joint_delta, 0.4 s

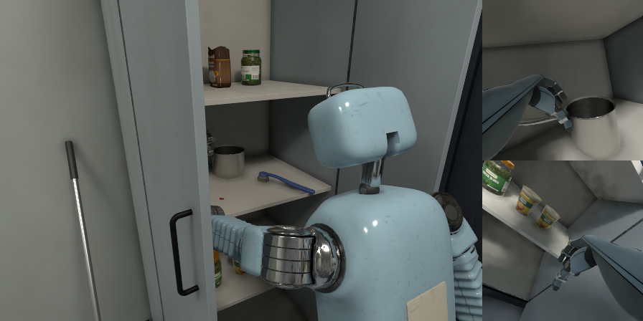R joints -22 12 -17 132 -28 -48 34, 383 -195 577, 8 -7 -99, 98 -17 9, 52, tips 16 55 128, 25 123 127, 6 123 127, -11 124 122, -27 127 106. L joints 82 27 1 59 56 -56 2, 834 59 1022, 19 -56 -81, -88 26 -39, 60, tips 16 -51 128, 25 -127 127, 6 -127 127, -11 -128 122, -27 -131 106. Torso joints 220. Camera -234 456 1373, 84 -42 -34, -45 -89 -2

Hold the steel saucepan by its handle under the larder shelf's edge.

R501500500500501499500500t500500500i500500500m500499500r500500500l500500500 L566507519339547535392501t500500500i500499500m500500500r500500500l500500500
